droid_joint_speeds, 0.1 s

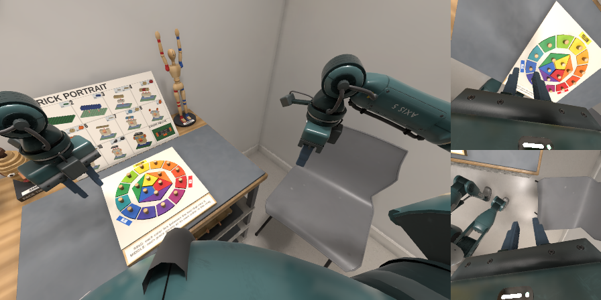R joints 62 69 -50 126 -90 106 9, 352 -291 205, 0 0 -100, 71 -70 -1, 28. L joints 107 58 -109 115 -84 82 101, 412 250 174, 0 1 -100, 72 -70 0, 28. Torso joints 402. Base. Camera 108 -19 533, 69 -17 -71, -24 -97 0

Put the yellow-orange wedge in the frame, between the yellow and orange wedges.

[0.00, 0.00, 0.00, 0.00, 0.00, 0.00, 0.00, 0.75, 0.03, 0.37, 0.00, 0.34, -0.10, 0.08, -0.44, 0.74, 0.000, 0.000, 0.000, 0.00]
